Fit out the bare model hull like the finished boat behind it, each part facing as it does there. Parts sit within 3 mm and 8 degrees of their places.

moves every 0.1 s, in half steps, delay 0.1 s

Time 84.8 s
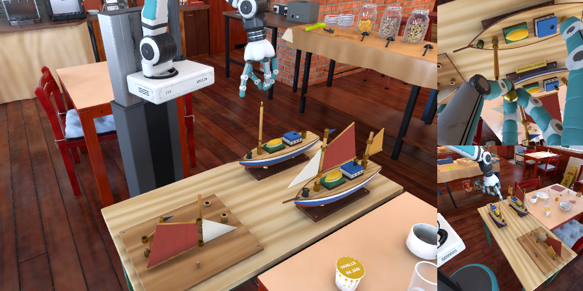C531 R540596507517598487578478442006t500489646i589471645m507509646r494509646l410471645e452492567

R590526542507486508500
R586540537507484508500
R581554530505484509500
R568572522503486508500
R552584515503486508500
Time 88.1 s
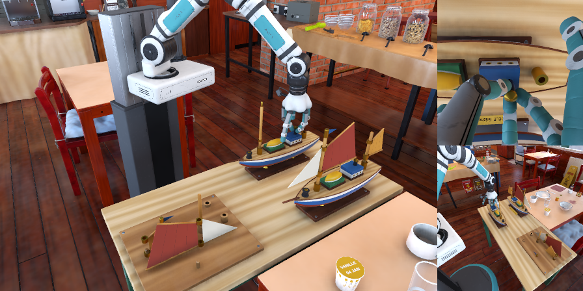C531 R572645520507600502592495461006t500489646i589471645m507509646r494508646l410471645e497517550

R498508501
R498510501
hold
R497502499
R497498499
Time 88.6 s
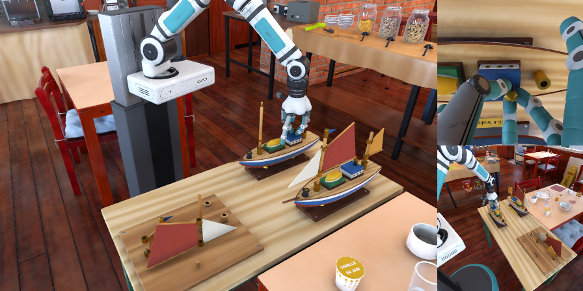C531 R572648520507600502592495461006t500489646i589471645m507509646r494508646l410471645e498518550

hold
hold
R498498501
hold
hold
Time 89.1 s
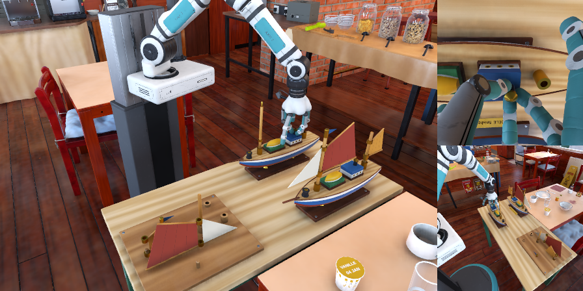C531 R572648520507600502592495461006t500489646i589471645m507509646r494508646l410471645e498518550

Rt500510494m495493496r504492495
R498496501t500502499m499499499r501499499
Rt500499500m501500500r500501500
R497494499m501500500
Rt500499499m500500499r500500499
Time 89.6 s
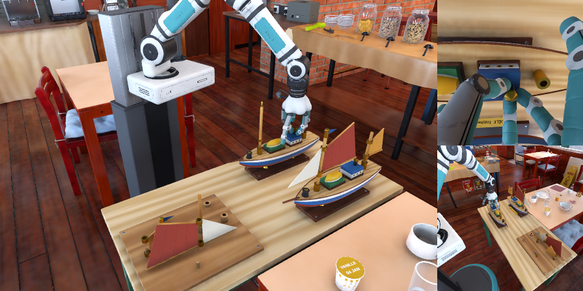C531 R573648520507600502592495461009t500487647i589471645m508510647r493510647l410471645e498518550

Rm500501499r499501499
R496496501t500496499m502503499r497503499
Rt500492500i510497494m505508500r494508500l490497494
Rt500489501i516495491m507509501r493510501l487496492
Rt500492501m505507501l487496492
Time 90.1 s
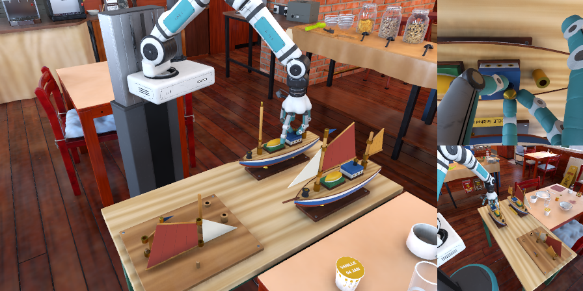C531 R572647520507600502592494461021t500481646i594470642m511515646r489514646l406469643e497518550

Ri511496492l488496491
Rt500499500i509497492l490497492
R497494499l492497493
R497474499i505498496
R497450499499502498500l497499498
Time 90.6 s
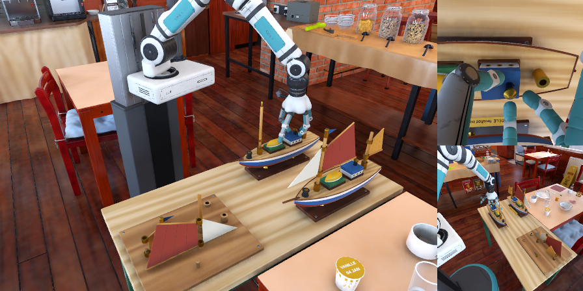C531 R572647520507600502592495461034t500475646i610464631m515520646r485520647l391465632e497517550

R492424496499506496500
R488406491496512495500t500501500m499499500r502498500l499500499
R480396482495516493500t500505500m497496500r503496500
R471396472494516489500
R460402461491516488500t500504498m497497498r503496498l500500501
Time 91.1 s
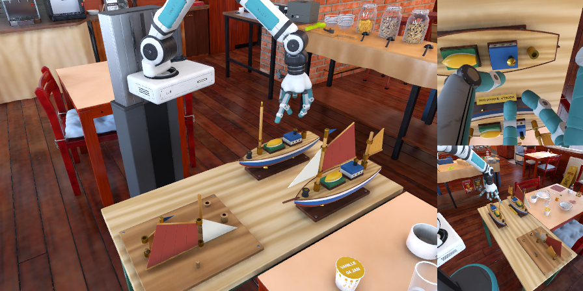C531 R570624517512599498588489453029t500478647i612463630m513518647r487518647l388464629e486508554

R452408451490516489500t500501500i500500499m499499500r501499500l499500500
R445420441492518490500t500503499i500501500m498498499r502497499l500500501
R438430435492516490500t500507497i496501503m496495498r504494497l505502504
R432442431490516491500t500499501i501500499m500500501r499500500l501500500
R429450428491516493500t500497502r499502501
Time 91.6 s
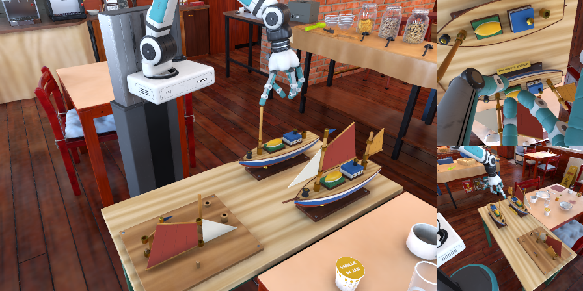C531 R558603504520597489579477443019t500483645i611464630m510515645r490514646l389464631e467497559

R427460422492516495500l497499497
R426470420492518495500r499502501l498500499
R426478419494518496500
R424484419496516499500
R423490417496516501500
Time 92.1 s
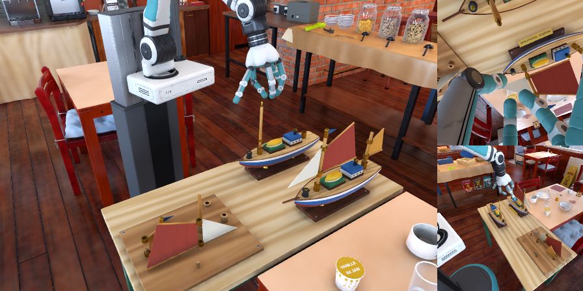C531 R537593480523595478566468432023t500480647i612464629m511516647r489516646l387464629e455494560

R423498417497518503500
R423506417499518503500
R425510417499516503500
R425516417499516504500
R424524421498518505500
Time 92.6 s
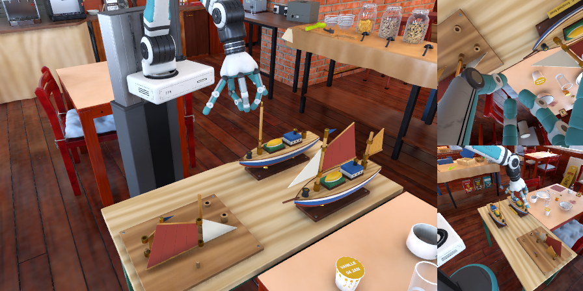C531 R518594460519595474557468424023t500480647i613464629m511516647r488516647l387464629e454495554

R427532422497518503500
R430536424499516503500
R430546425499516503500
R433554428498516501500
R438564435497516499500
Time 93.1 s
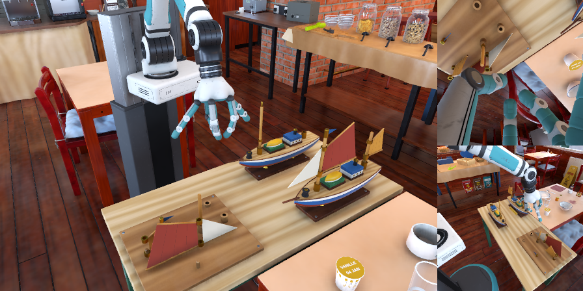C531 R497605437511595471544469415023t500480647i613464629m511516647r488516647l387464629e455500541

R445572441497516497500
R455584453499516496500
R464592464499516496500
R477588478499514496500
R488572490499512498500
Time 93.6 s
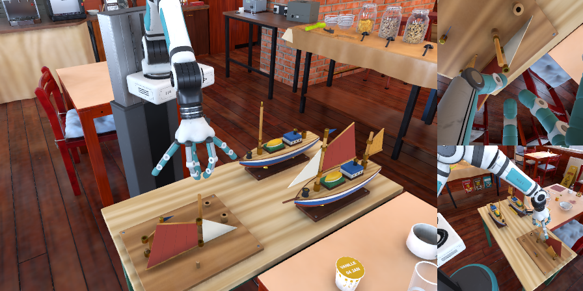C531 R484628423509595469530468410023t500480647i613464629m511516647r488516647l387464629e455509524

R495540498
hold
hold
hold
hold
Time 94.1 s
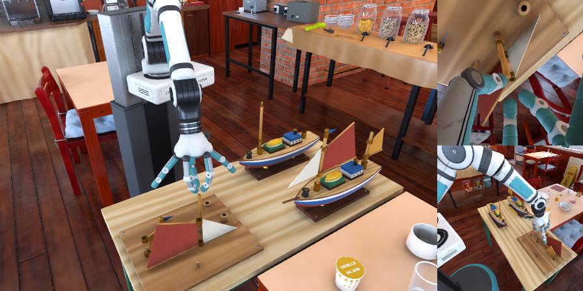C531 R483635422508595469526468409023t500480647i613464629m511516647r488516647l387464629e456513519

hold
R501498502
R501498504
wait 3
R498516501499500498500
R499536503
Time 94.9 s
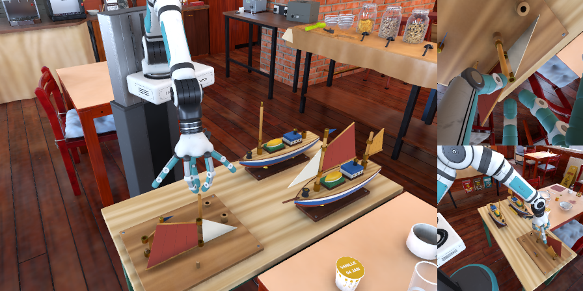C531 R484635422509595469526467409023t500480647i613464629m511516647r488516647l387464629e456513519

R499544503
R498538501t500502500m499498500r501499500
R499530503t500505500m497495500r503496500
R499522503t500505500
R499512503t500505500m496495500r503496500
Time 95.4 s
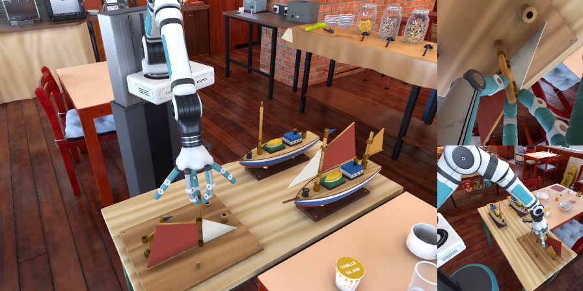C531 R484646422509594469526467409018t500483647i613464629m510513647r490514647l387464629e457517515

Rt500505500m496495500r503496500
Rt500505500m496495500r503496500
Rt500506500m496495500r503495500
Rt500502499m498497498r501498499
Rt500509494i499500502m494492493r505493494l502500502
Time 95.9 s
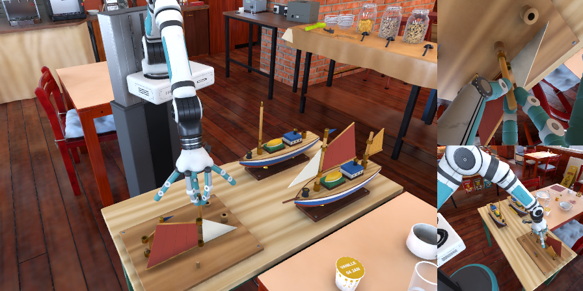C531 R484647422509594468526467409008t500489648i613464629m507509649r492510648l387464629e457518514

Rt500516488i497501503m490486488r510487489l505501504
Rt500522485i494502505m487483486r512484487l506501505
R499496503t500520486i494502505r512485488l506502505
R498480501i494502505l506502505
R500464500t500519487i494502505l506502505
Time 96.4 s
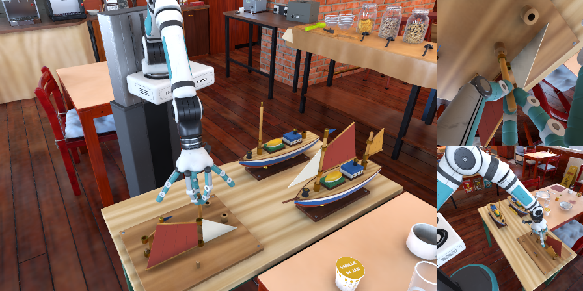C531 R484647422509595469526467409005t500491646i607465634m506508647r493509646l393465635e457518514

R501454502i494502504l506502505
R501450504i494502504l506502504
R509436512501494502500i493502504l503501502
R520424525499488504500i493502504
R537422542499484504500i493502504l502501501
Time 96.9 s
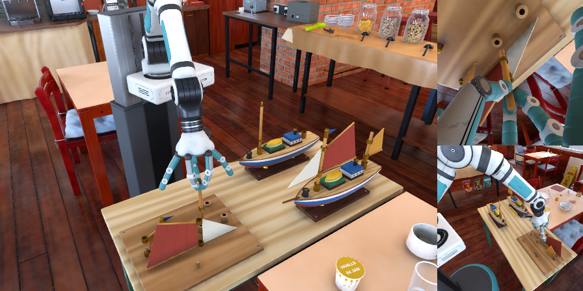C531 R485632424509595469529468410004t500491646i598468640m505508647r493509646l401468641e456512520

R550428556501482504500i494502503
R561438567501480504500i494502503r513485488l503501502
R565448572503480503500l504501502
R568456575503482503500
R570462576503482503500
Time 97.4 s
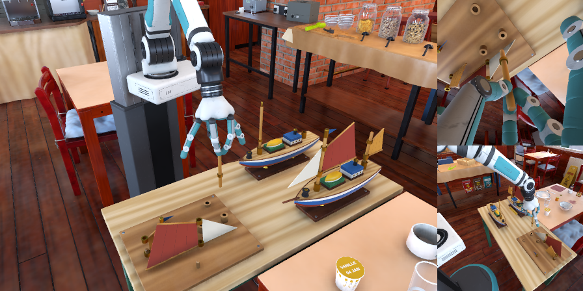C531 R501615440511595471545470416004t500490646i589471645m505508647r493509646l405469643e457503535

R571468578505480502500l502501501
R571472578507480502500
R571476578506482500500r513486488l502501501
R571478578504482501500
R571482578504480501500
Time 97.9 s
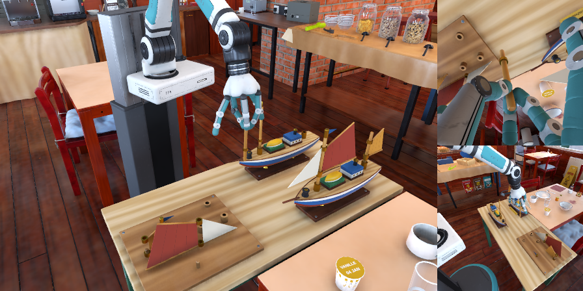C531 R521608461513596477560474424004t500490646i589471645m505508647r493509646l408470644e459498547

R573484578506480500500l502500501
R572488580506480500500
R572490580506480498500
R572492580504480499500
R573496578504482499500
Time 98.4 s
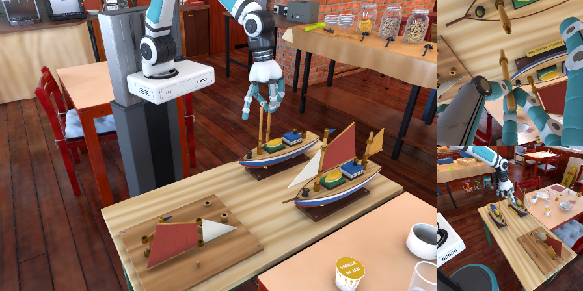C531 R541605483516597484573477436004t500490646i589471645m505508647r493509646l410471645e463497553

R574500580504482499500
R572502580504480499500
R571504578504480499500
R571508578504480499500
R571514578502480499500
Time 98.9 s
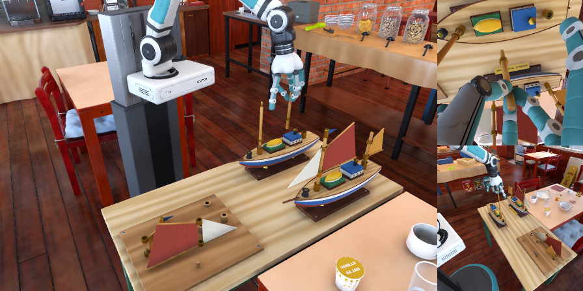C531 R562606505519598490583479449004t500490646i589471645m505508647r493509646l410471645e470499557

R570520576502482499500
R567530573501482497500
R561540567499482498500
R542546551497484499500
R524546530500488500500
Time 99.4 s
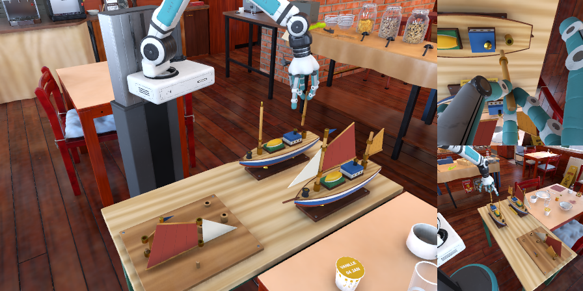C531 R581614524520598493591479464004t500490646i589471645m505508647r493509646l410471645e482504559

R509528512500494500500
hold
hold
hold
hold
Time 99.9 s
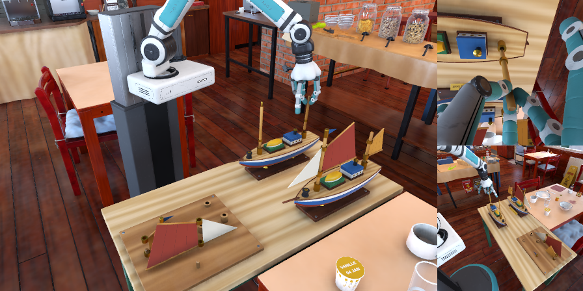C531 R583619527520598493592479468004t500490646i589471645m505508647r493509646l410471645e487507559

hold
R496498499
R495498498
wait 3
R496500501501500497500
R497504503501500496500
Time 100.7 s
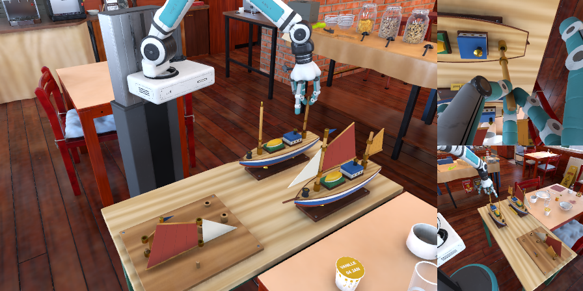C531 R583620526520598493592479468004t500490646i589471645m505508647r493509646l410471645e487507559

R496506501
R496508501499500498500
R496510501
R496510501
R497510499
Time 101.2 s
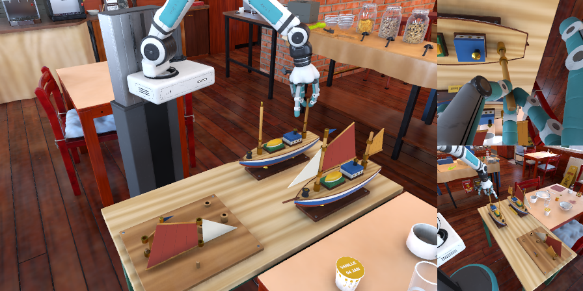C531 R583622527522597493592477468004t500490646i589471645m505508647r493509646l410471645e487507559

R497510499
R497508499
R496508501
R496508501
R498510501
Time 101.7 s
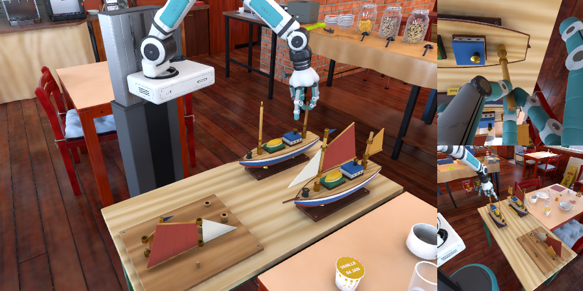C531 R583625527522597493592477468004t500490646i589471645m505508647r493509646l410471645e488508559

R497510499
R497508499
R497508499
R498508501
R496506501
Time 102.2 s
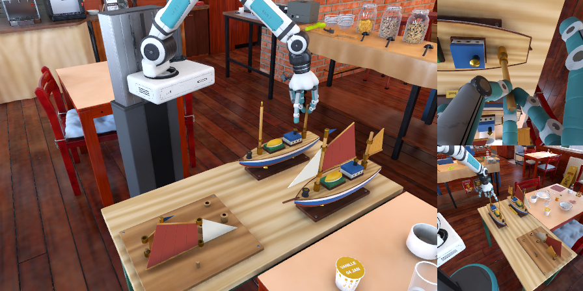C531 R583628527522597493592477468004t500490646i589471645m505508647r493509646l410471645e490509558

hold
R496500499
R497500499
hold
Rt500510494m493492494r507493494
Rt500501500m500499500r500499500
Rt500499500m500501500r500501500
hold
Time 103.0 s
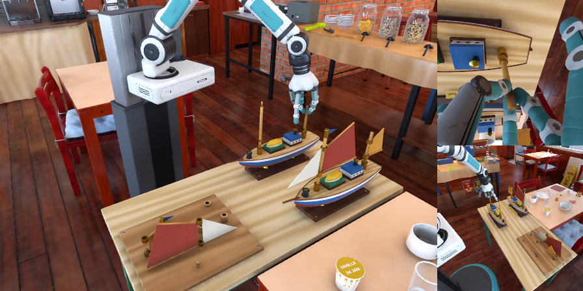C531 R583629527522597493592477468006t500490646i589471645m506508647r493510646l410471645e490509558

Rt500499499m500500499r500500499
Rm501500499r500500499
Rt500495499i502499499m503504499r497504499l498500499
Rt500491500i511496494m506508499r495507500l488496493
Ri516495491m505507500l484495490
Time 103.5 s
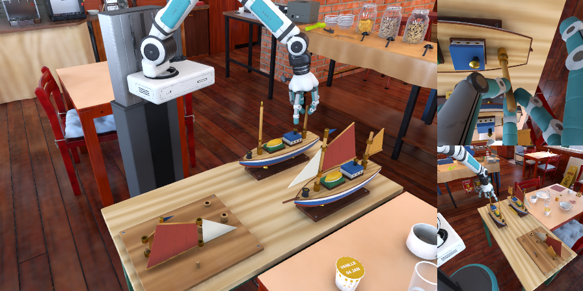C531 R583629527522597493592477468013t500486645i590471645m508511646r491512646l410470645e490509558

Rt500496501i515495490r498503501l484495489
Ri513496490m501501501l489496491
Ri509497493l492497493
Ri506498495l494498495
hold
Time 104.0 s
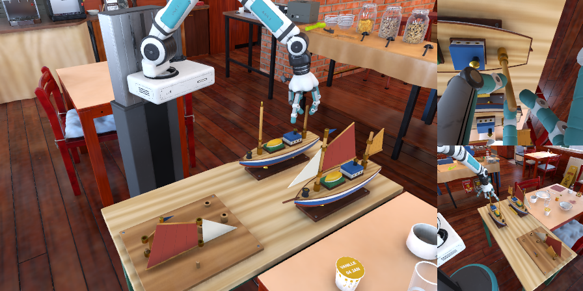C531 R583629527522597493592477468025t500480646i611464631m512516647r488517647l390464631e490509558

Ri501500499
Ri503499497
hold
hold
hold
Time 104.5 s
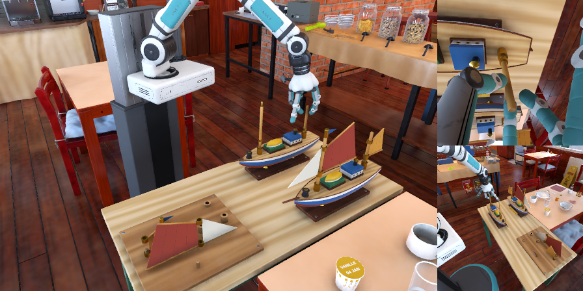C531 R583629527522597493592477468025t500480646i611464631m512516647r488517647l387463629e490509558

hold
hold
R498476501
R496452499
R493434498
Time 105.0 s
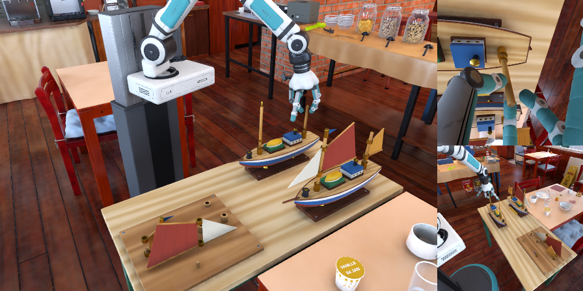C531 R583626527522597493592477468025t500480646i611464630m512516647r488517647l387463629e489509558

R485426495500504500500
R469420486501506497500
R449420476501508497500t500498500m501502500r499501500
R429430464499508498500t500495500m503504500r497504500
R418446456499508498500m503504500
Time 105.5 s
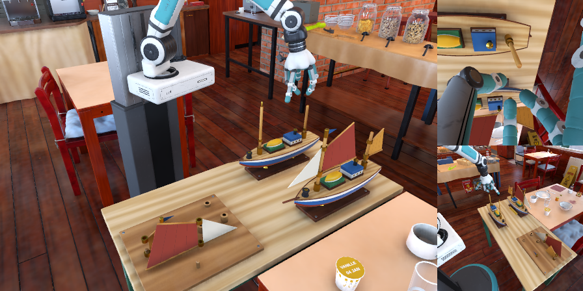C531 R575606523524597492590475464026t500479646i612464630m512517647r488517647l387463629e477501561

R411462449497508497500
R408472446495508498500
R407482443496508499500
R408488440496510501500
R409494437494510502500
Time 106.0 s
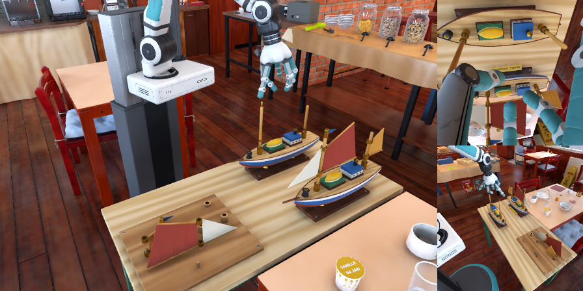C531 R551598509525596488586472458034t500475646i612464630m515520647r485521647l387463629e458494564

R410498435494510502500
R412502434494510502500
R412506434492510503500
R413508432492508503500
R414512429492508503500
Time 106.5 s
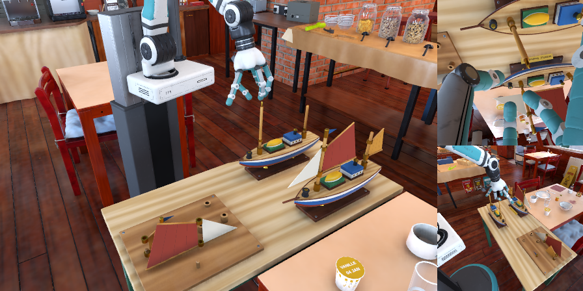C531 R527599491522596481583471452034t500475646i612464630m515520647r485521647l387463629e449492566

R416514428493510505500
R419516430494510507500
R421518429496510506500
R422522426495510504500
R423524424495510504500
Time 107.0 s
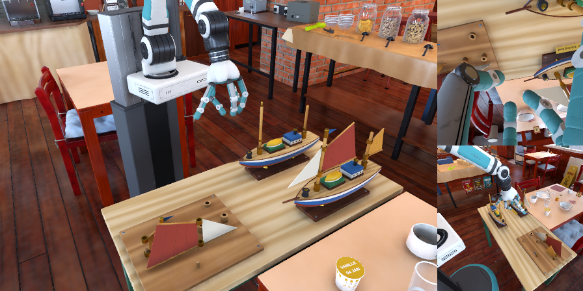C531 R505604471517595475579472446034t500475646i612464630m515520647r485521647l387463629e448492563

R423524424498510505500
R426526425499510504500
R428528424499508503500
R430532424499508503500
R429532422501508502500
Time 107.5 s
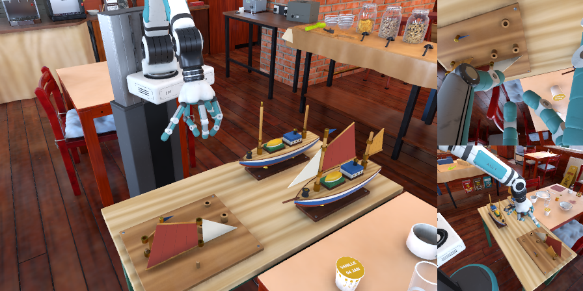C531 R487610453513595473576473441034t500475646i612464630m515520647r485521647l387463629e449495550

R431534423503508501500
R433536422504510499500
R435540421504508499500
R438542423504508499500
R440544424504508499500
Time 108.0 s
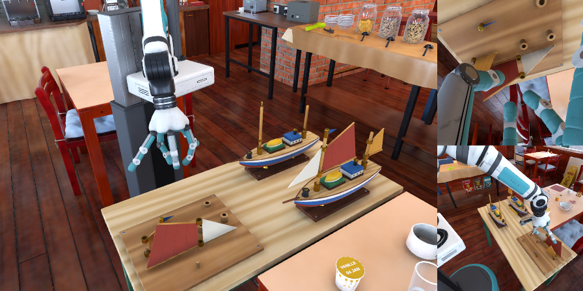C531 R467622429511596476571475434034t500475646i612464630m515520647r485521647l387463629e447504530

R442548423503508497500
R445554424505508496500
R448558427505508496500
R454564434505508496500
R459570440503508497500
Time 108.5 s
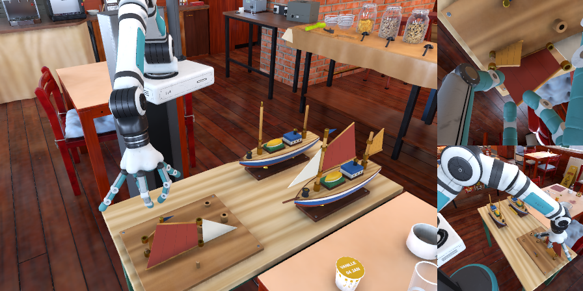C531 R452637408512597480565477427034t500475646i612464630m515520647r485521647l387463629e442520510

R472570459501506497500
R485560478501504497500
R495532493
R498508501
hold
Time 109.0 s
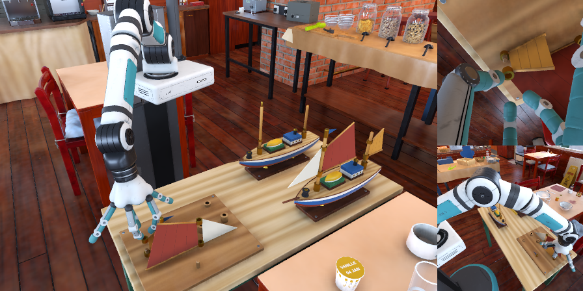C531 R447652400514597482561478424034t500475646i612464630m515520647r485521647l387463629e439536498

hold
R501498502
hold
R503498503
R504496505
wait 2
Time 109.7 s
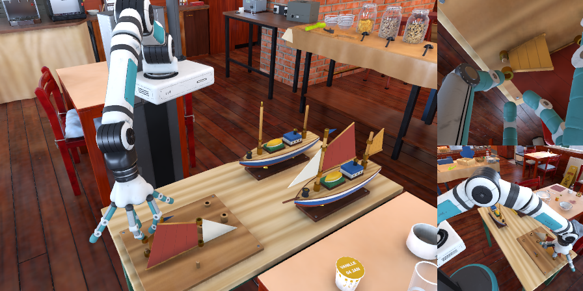C531 R447652400514597482561477424034t500475646i612464630m515520647r485521647l387463629e439536498

hold
R499514503499502498500
R499530503
R499534503
R501528502t500501500i501500499m498498500r501499500
R499522504t500505500m497496500r503496500
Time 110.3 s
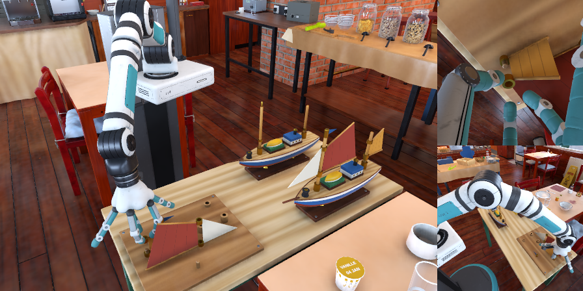C531 R447656400514597482560477424034t500475646i612464630m515520647r485521647l387463629e439539497

R499518504m497496500
R499510503t500505500i502499498m496495500r503496500
Rt500505500m496495500r503496500
Rt500505500m496495500r503496500
Rt500505500m496495499r503495500
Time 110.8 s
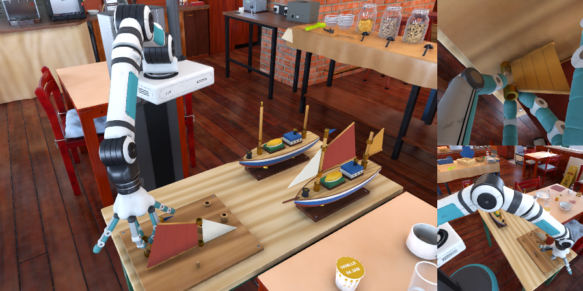C531 R447661400514597482560477424022t500481646i611464631m511515647r488516647l387463629e439541495

Rt500505500m496495499r503495500
Rt500499500m499499499r504495500
Rt500505497m497495497r503496497
Rt500512493i498501502m493490493r506492493l503501503
Rt500519488i495502504m490486490r509489490l506502505
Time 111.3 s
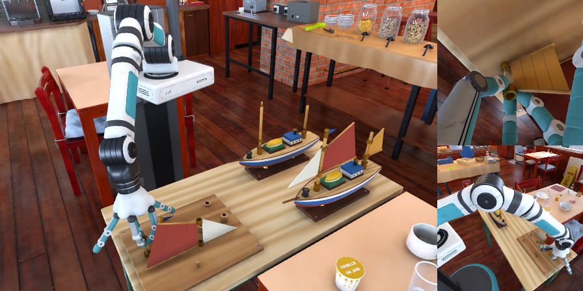C531 R447661400514597482560477424014t500483647i612464630m509512647r491512648l387463629e439541495

Ri492502506m490486490r509488491l507503506
R501494502t500518489i493502506l506502505
R501480502t500517490i496501503m491485490l506502505
R501464502i499501501l506502505
R501454502i499501501l506502504
